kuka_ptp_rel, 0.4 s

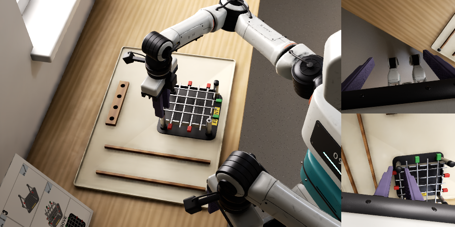R joints 74 83 -58 106 -87 106 -105, 378 -455 106, 0 0 -100, -79 -61 0, 28. L joints 128 11 -100 76 -53 97 -116, 441 24 263, 0 0 -100, 0 -100 0, 128. Torso joints 262. Camera 704 362 1260, -24 -55 -80, -90 44 -4

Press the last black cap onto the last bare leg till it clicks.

R: PTP_REL {A1 0.81, A2 -5.86, A3 1.57, A4 8.16, A5 2.17, A6 2.37, A7 9.72}
L: PTP_REL {A1 -0.02, A2 -0.02, A3 -0.01, A4 -0.05, A5 0.00, A6 0.01, A7 -0.03}
